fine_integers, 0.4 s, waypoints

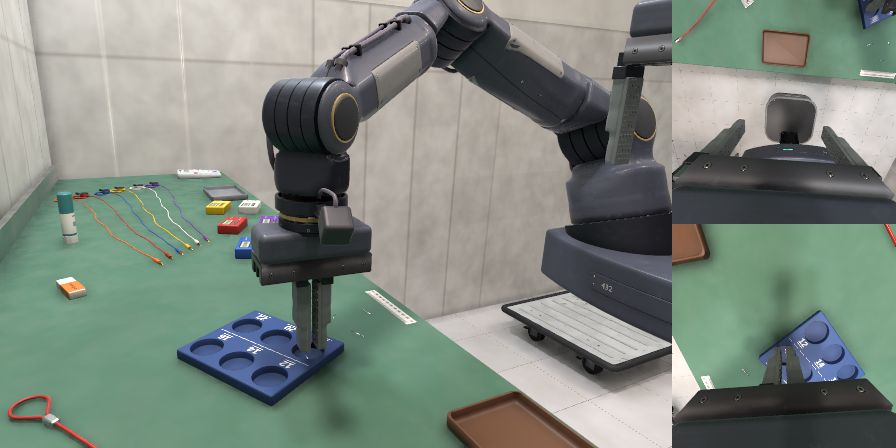R 614 -98 34, 0 0 -100, 100 -7 0, 6. L 366 91 232, 0 0 -100, 0 -100 0, 110. Camera 774 302 274, -41 -87 -26, -91 42 1
61351,-9805,3419,22940,21437,-75,600,36634,9098,23163,-31413,-1,30,11000

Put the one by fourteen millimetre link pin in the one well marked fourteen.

61506,-10832,2043,22965,21410,-79,800,36639,9089,23160,-31412,-1,15,11000
